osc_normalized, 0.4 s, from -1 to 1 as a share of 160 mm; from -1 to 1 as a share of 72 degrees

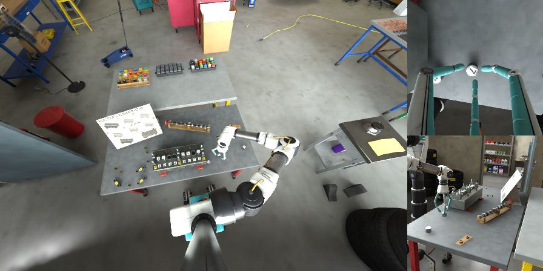R 387 -244 41, 0 0 -100, -34 -94 0, 44, tips 0 -38 200, 21 12 200, -21 12 199. Base. Camera 43 -24 1144, 45 -10 -89, -23 -97 0

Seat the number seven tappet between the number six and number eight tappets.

[0.001, 0.000, -0.038, 0.000, 0.000, 0.000, 0.50, 0.000, 0.000, 0.000, 0.000, 0.000, 0.000, 0.000, 0.000, 0.000, 0.000, 0.000, 0.000]
